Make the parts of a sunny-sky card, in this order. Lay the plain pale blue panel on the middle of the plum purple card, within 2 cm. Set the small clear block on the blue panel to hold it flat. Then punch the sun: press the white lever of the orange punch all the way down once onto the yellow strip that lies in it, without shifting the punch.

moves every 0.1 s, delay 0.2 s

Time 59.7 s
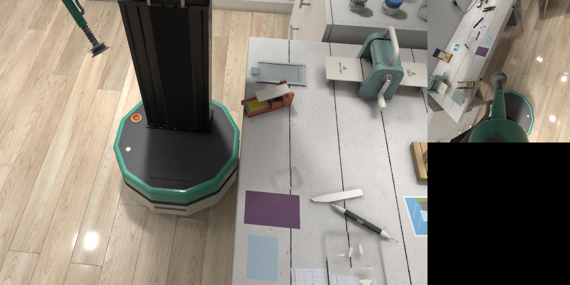C557 R442636398547575454413532464040e426508441

hold
R502500498
R507501493500499501500
R514502486499497501500
R522503479498496501500
R529505472498495502500
R533506468498494503500
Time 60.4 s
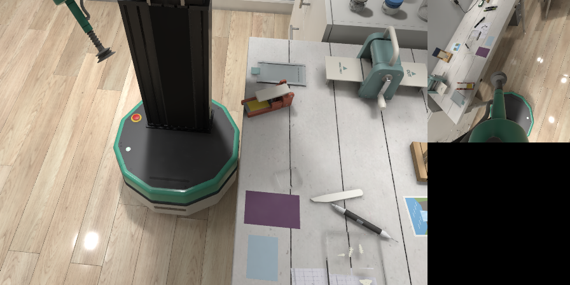C557 R448637392548575454414530460040e430509436

R534506466497493503500
R535507466497494502500
R535507466497494502500
R535507466497494502500
R535508466497494503500
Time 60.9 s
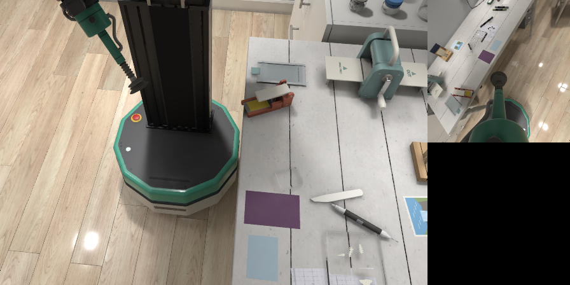C557 R468641373549576457418524448040e443513422

R534509466497493503500
R534509466497493502500
R534508466497494502500
R534509466497494502500
R534510466497494502500
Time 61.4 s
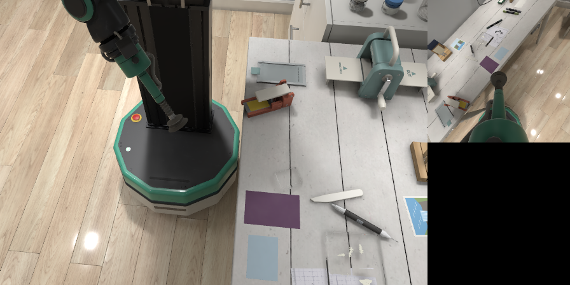C557 R488646354551577460424517437040e456520411

R534510466497494502500
R535510467497494502500
R534511466497494503500
R534511466497493503500
R532510468497494502500
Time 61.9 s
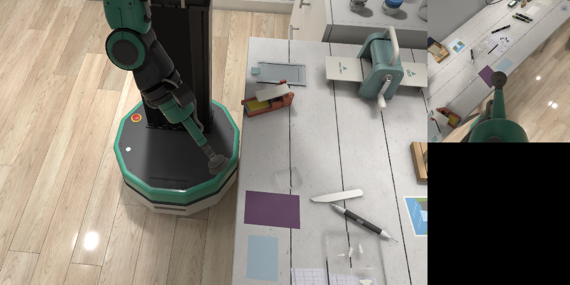C557 R509652335552577463432511427040e468531400

R529509472497495502500
R522507479498496501500
R514504486498498500500
R507501493498499500500
hold
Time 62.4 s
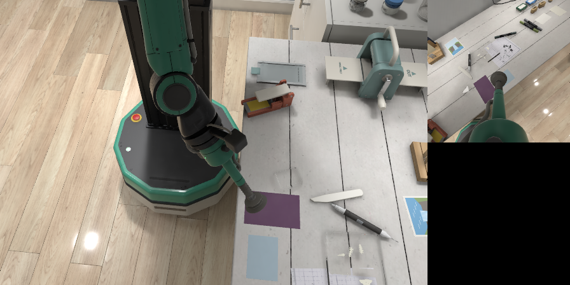C557 R523658321552578465439506421040e476542393

R499499501
R499499501500500500500
hold
hold
hold
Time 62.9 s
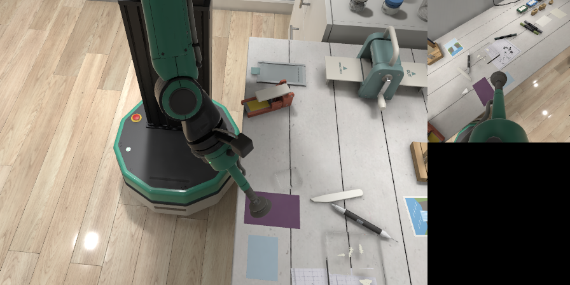C557 R524658320552578465439505421040e477543393

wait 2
R498498502
hold
R498498502
hold
R499499501
R499500501
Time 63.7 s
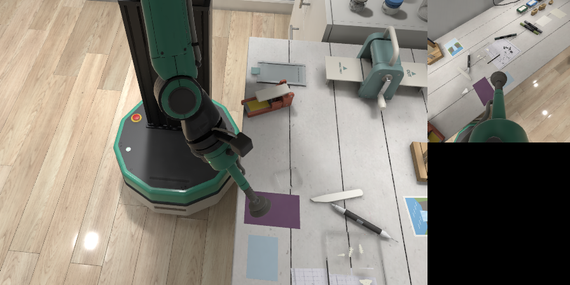C557 R524657320552578465439505421040e476542393

R499502501e501504499
R499508501e501509499
R499514501e501515499
R499519501e501519499
R500519501e501520499
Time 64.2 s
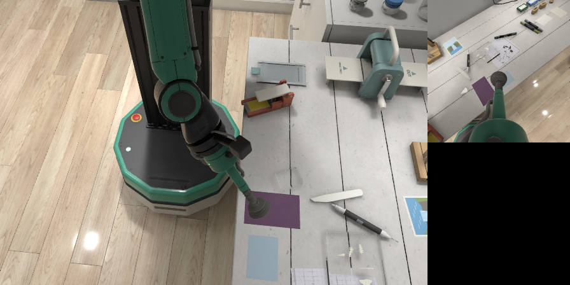C557 R524661320552578465439505421040e476546393

R500517501e501518500
R499515501e500517500
R499514502e500516500
R499515502e500516500
R499515501e500517500
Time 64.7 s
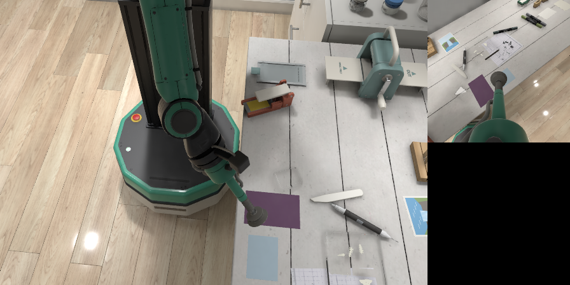C557 R524672320552578465439505421040e476556393

R499516501e500518500
R499516501e500518500
R499516501e500517500
R499515501e500517500
R499517501e501518500
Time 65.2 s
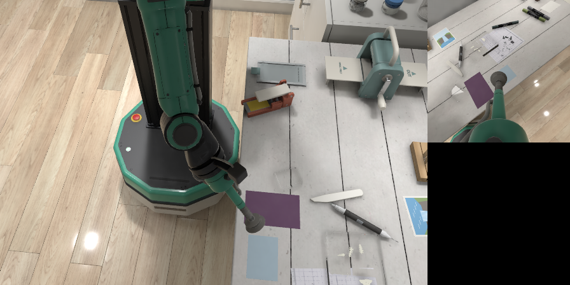C557 R524681320552578465439505421040e476566393

R499516501e501518500
R499516501e501517500
R499514501e501516500
R500514501e501516500
R500514501e501516500
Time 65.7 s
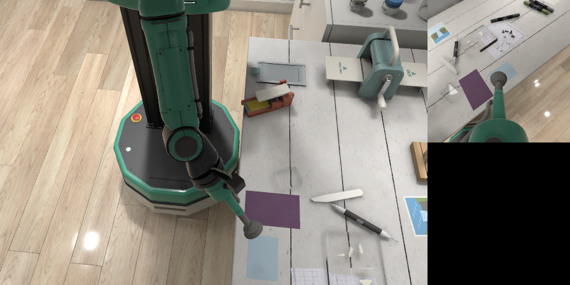C557 R524691320552578465439505421040e476575393

R499515501e500516500
R499514501e500516500
R499510501e500513501
R499504501e500507502
Re500503501
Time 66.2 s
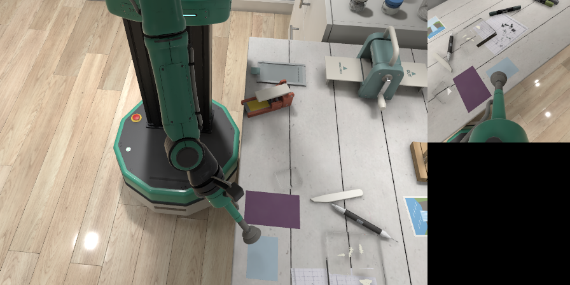C557 R524698320552578465439505421040e476584393

hold
hold
R500500501501500502500
R501501501502500504500
R503503501504500507500
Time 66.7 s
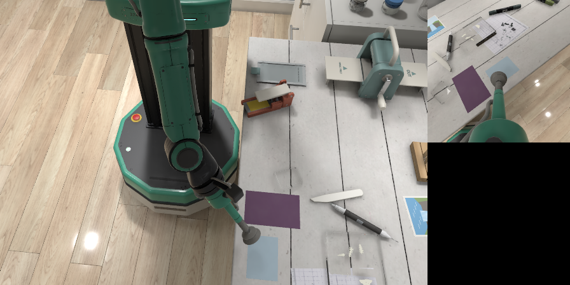C557 R524699320551579466439505421040e477584393

R504503500505500510500
R504503499506500511500
R504504499506501512500
R504504499506501512500
R504504499507501513500
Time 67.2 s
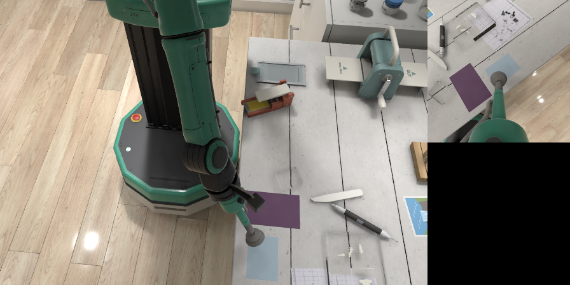C557 R526701320536589474438502421040e483584392

R503505499507501514500
R502505499506501513500
R502507499506501512500
R502509498505501510500
R502512499503500507500
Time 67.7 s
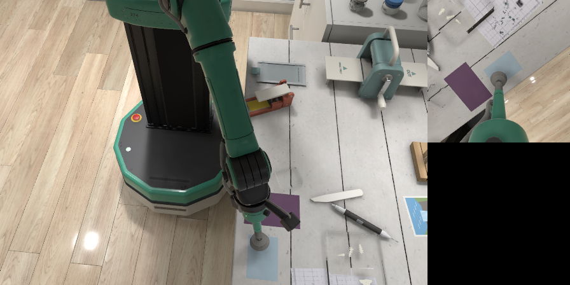C557 R529704318513598485437496422040e492596391

R501513499501500504500
R500512500
R500509500
R500506500
R500504501
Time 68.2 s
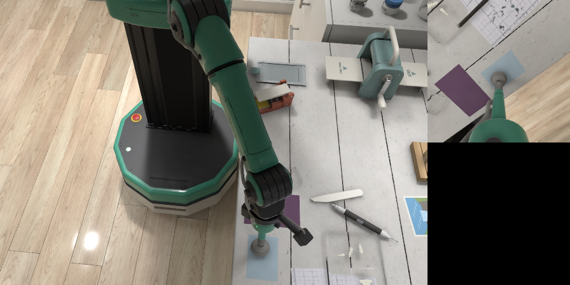C557 R530711317505599488437494422040e494609391

R499502501
hold
hold
hold
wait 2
R499499501500500500460
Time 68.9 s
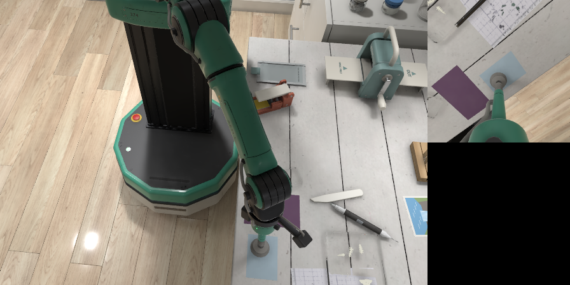C557 R530712317505599488437494422040e494611391

hold
hold
hold
hold
hold
hold
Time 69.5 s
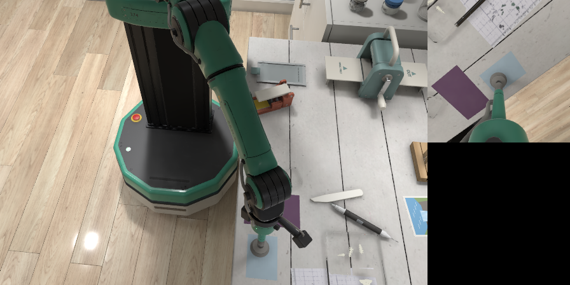C557 R530712317505599488437494422000e494612391

hold
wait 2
R500500501
hold
hold
R500495501
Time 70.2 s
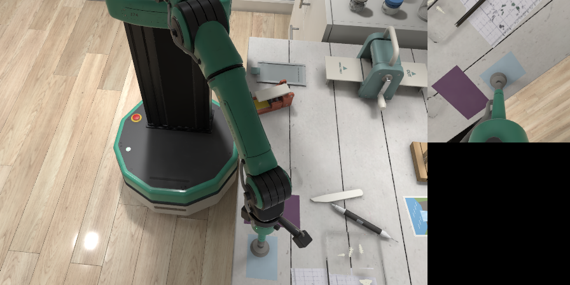C557 R530712317505599488437494422000e494612391

R500490502500498500500
R500483505500491499500
R500479508500484499500
R500479511500477500500
R501485515500472500500
R503490517501469500500
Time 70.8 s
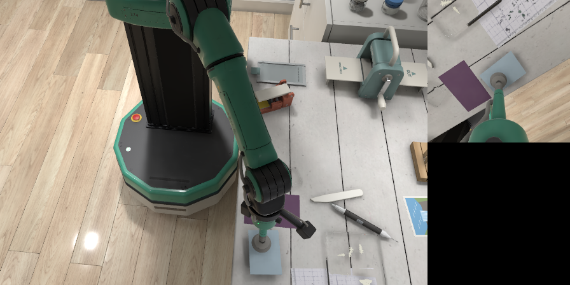C557 R530705319508599489452494413000e494600392

R503495517501468500500
R502499517500467499500
R502499516500467499500
R502499516501468500500
R502500517501468500500
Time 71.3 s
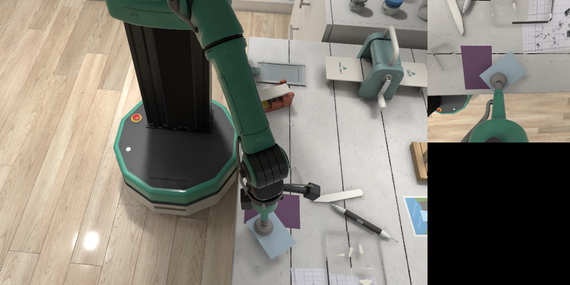C557 R532702328513599495510494401000e493593393

R502501517500468499500
R502503518500468499500
R502509517500472499500
R502515516500478500500
R501518512500486500500
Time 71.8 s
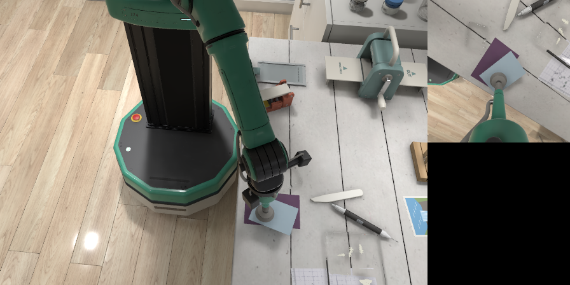C557 R533703337513599503565494424000e495592394

R500516506500493500500
R500511502500497500500
R500505501
hold
hold
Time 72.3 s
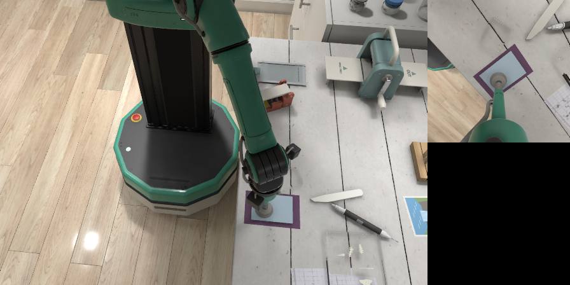C557 R534712341512599506578495438000e496597394

R499499501500500499530
hold
hold
hold
hold
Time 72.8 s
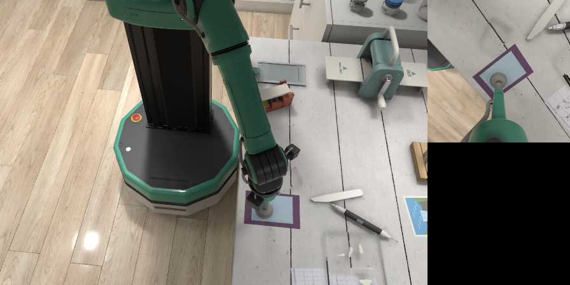C557 R534712341512599506578494438040e496596394

hold
R499497501499500501500
R499494502498500504500
R500490503497500506500
R503483506496500507500
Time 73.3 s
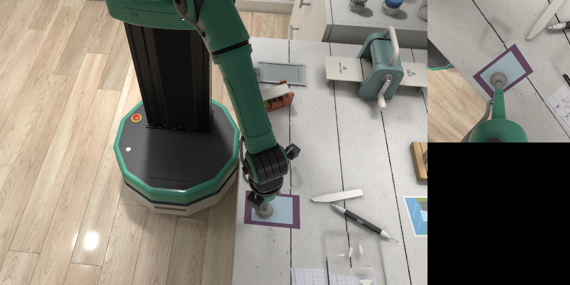C557 R534711341510599505578495438040e497595394

R508477511495500507500
R514477519
R519482526500500502500
R522489529
R523495530
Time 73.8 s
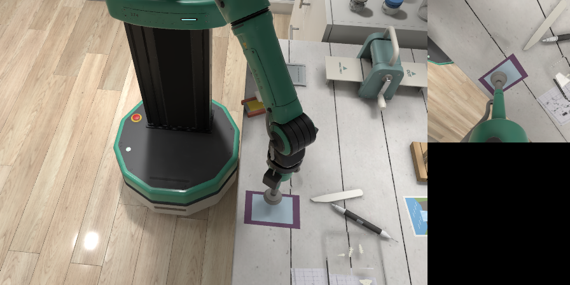C557 R540701349501600499578499438040e503584402

R518499525
R513500519501500500500
R507500511
R502499504
hold
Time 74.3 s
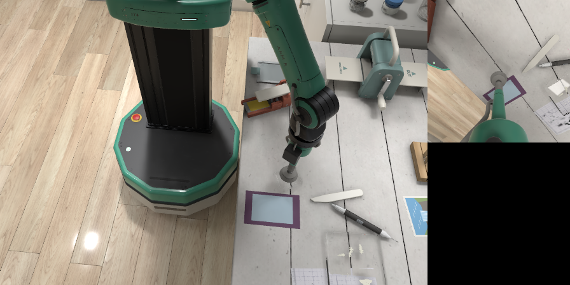C557 R549700361500600500578500438040e508581407

hold
R500503501500500500460
R500507502
R499512502
R499514502
R499513501
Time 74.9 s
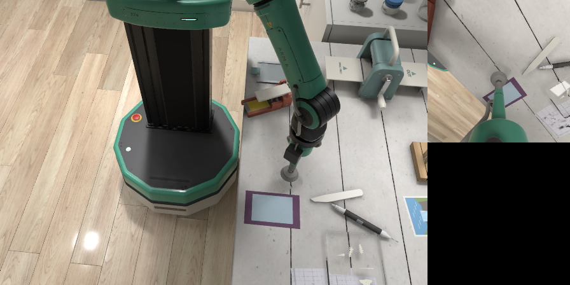C557 R550702361500600500578500438000e509584407

R500511501
R500507500
R500507500
hold
hold
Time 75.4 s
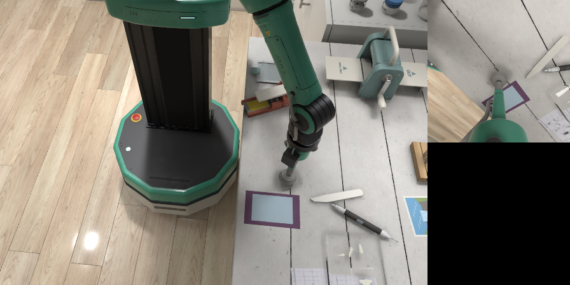C557 R549707362500600499578499438000e510587406

R500502500
R499497499
R497488496501503500500
R495479491500506500500
R490478483500509500500
R485485476500513500500
